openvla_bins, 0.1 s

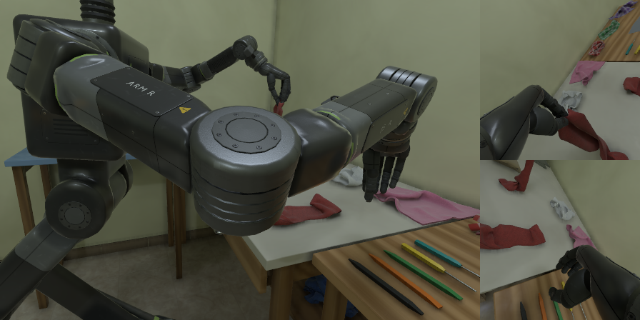R 265 63 557, -4 96 26, 42 -22 88, 37, tips 15 21 124, 21 73 125, 4 73 125, -12 73 122, -28 75 109. L 143 -209 961, 12 96 24, -98 9 15, 0, tips 16 -40 125, 22 -53 126, 8 -50 127, -13 -47 121, -27 -48 109. Base. Camera 1139, 4 -96 -26

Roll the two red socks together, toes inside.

128 128 128 128 128 128 99 128 128 128 128 128 128 128 128 128 128 128 128 128 128 128 133 134 128 128 133 130 0 128 128 128 128 128 128 128 128 128 128 128 128 128 128 128 128 128 128
